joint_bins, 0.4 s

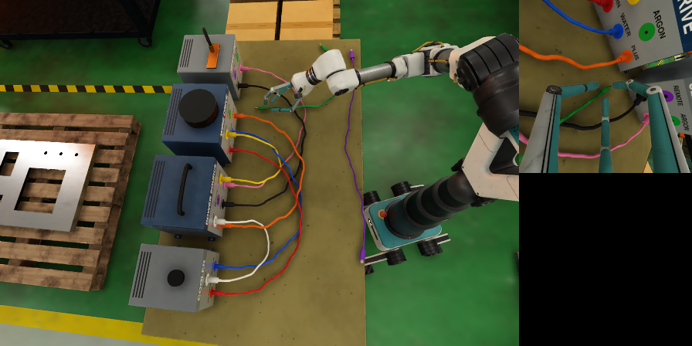R joints -25 35 21 124 26 -57 79, 483 -536 65, 73 -15 -66, 15 -92 37, 31, tips 0 -22 200, 19 11 200, -19 11 199. Torso joints 409. Base. Camera 580 96 1089, 2 -34 -94, -96 27 -12

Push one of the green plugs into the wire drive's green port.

149 94 121 98 83 164 129 46 128 128 128 128 128 128 128 128 128 128 128 128 128
